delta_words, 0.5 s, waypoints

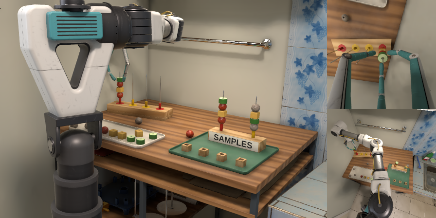R -193 339 1819, 0 100 0, -58 0 82, 42, tips 0 -27 199, 24 14 199, -24 14 199. Base. Camera 501, 1 26 97, 100 -2 0

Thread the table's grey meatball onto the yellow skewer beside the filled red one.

R right 7 up 40 near 18 open 1t500500500i500500500m500500500 B500500500
